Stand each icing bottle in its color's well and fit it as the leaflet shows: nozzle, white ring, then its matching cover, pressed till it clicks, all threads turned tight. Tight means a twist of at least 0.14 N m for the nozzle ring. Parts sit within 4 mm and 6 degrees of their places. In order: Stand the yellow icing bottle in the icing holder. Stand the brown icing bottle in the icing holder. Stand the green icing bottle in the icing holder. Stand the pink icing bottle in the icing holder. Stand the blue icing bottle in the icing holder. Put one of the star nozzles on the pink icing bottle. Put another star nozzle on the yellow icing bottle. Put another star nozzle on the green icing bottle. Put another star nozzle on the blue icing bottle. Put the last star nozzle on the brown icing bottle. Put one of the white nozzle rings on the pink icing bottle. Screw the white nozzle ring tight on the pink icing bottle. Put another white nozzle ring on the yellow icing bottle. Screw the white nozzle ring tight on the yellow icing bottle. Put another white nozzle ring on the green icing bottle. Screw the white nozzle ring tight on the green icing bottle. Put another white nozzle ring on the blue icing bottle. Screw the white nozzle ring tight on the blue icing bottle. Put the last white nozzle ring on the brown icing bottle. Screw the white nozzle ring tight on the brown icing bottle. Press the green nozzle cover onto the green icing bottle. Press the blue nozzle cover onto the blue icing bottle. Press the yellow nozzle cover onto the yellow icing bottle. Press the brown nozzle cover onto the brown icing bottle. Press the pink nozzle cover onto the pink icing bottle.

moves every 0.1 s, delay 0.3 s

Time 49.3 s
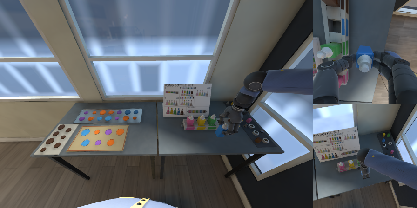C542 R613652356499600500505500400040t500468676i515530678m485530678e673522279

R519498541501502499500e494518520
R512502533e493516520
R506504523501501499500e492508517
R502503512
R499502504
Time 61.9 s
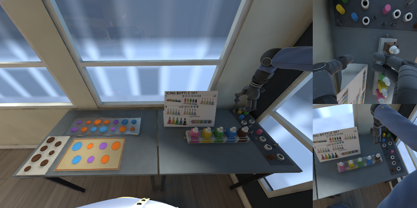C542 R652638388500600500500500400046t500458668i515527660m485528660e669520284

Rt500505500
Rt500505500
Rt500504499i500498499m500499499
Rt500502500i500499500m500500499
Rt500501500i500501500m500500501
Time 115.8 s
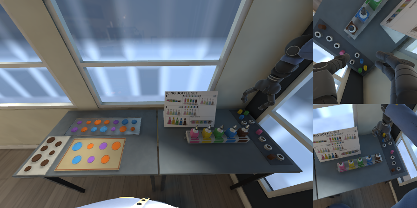C542 R662624384498600506431494572069t500447677i515539678m485539678e675516271

R531537512500468498500t500512500i500497500e494522522
R533537508500468498500t500502500i500497500m500497500e498531518
R534538504500468498500t500503500i500499500m500499500e499534516
R535538500500469498500t500503500i500499500m500498500e500535513
R535536496500469498500t500506499i500498500m500497500e501537511
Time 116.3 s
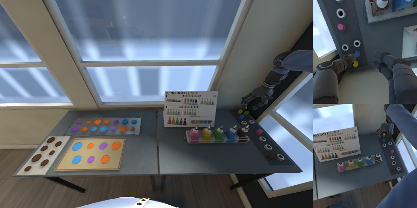C542 R678643395498600503402498519044t500465677i515532678m485532678e669524286

R534534493500469498500t500502500i500501500m500501500e500534510
R531532491499471499500i500501500m500501500e498531510
R524525491499477499500m500502500e498526508
R517518492500484499500e499520505
R510510494500491499500
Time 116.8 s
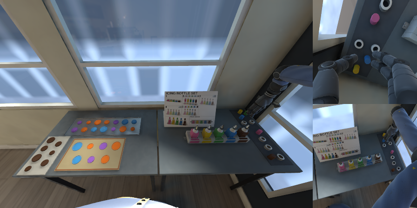C542 R698663394499600501408500460039t500468676i515530678m485530678e669540293

R503504497500496499500
R499500499501498499500
hold
R499498498500500500500
hold
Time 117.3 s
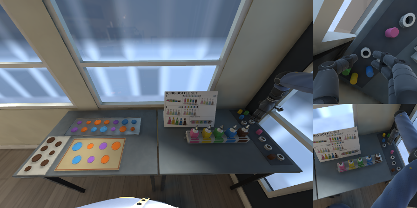C542 R705671392500600500419500441041t500468677i515531678m485531678e669547294

hold
R498506498
R497514497e499518504
R497517497e498523505
R499517498e498522506
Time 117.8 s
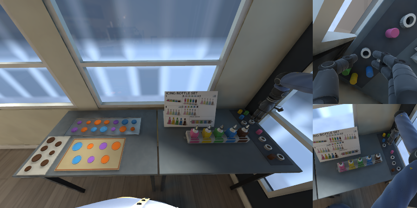C542 R705672392500600500420500441041t500468677i515531678m485531678e669548294

R499513499e495515508
R499509499e496511508
R498503499e496509506
R498502498
hold
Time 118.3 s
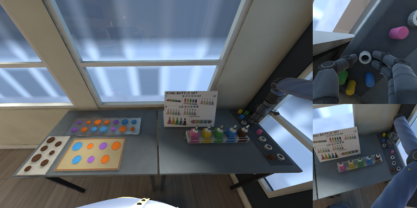C542 R704681391500600500419500441041t500468677i515531678m485531678e669555294

hold
R499499500t500504500i500496500m500496500
Rt500505500i500495500m500495500
R498499499t500505500
Rt500506500i500495500m500495500
Rt500506500i500495500m500495500
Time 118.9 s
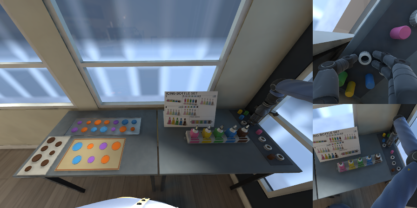C542 R705682392500600500419500441038t500469677i515530678m485530678e670556294

Rt500508498i500495499m500495499
Rt500522491i500485495m500485495
Rt500534484i500476490m500476490
R498498499t500530486i500477491m500477491
R497492499500496500500t500528487
